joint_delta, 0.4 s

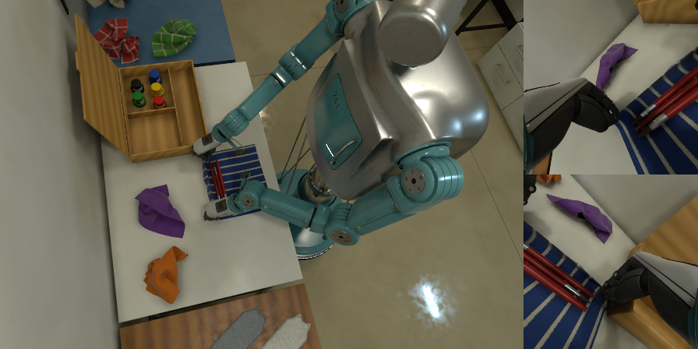R joints 15 14 -39 77 -6 -50 45, 454 -139 33, 0 0 -100, 100 1 0, 0, tips 13 42 125, 22 43 123, 5 49 125. L joints 17 5 -41 72 -14 -52 49, 454 77 31, 0 0 -100, -100 -1 0, 0, tips 16 -44 122, 21 -55 124, 4 -52 123. Torso joints 451. Base. Camera 531 404 1275, -20 -33 -92, -96 23 12

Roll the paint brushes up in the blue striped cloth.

R497504501514502491498500t504522490i497494497m500493496 L495504501518502488496500t501488495i500509497m500501500 B500500500
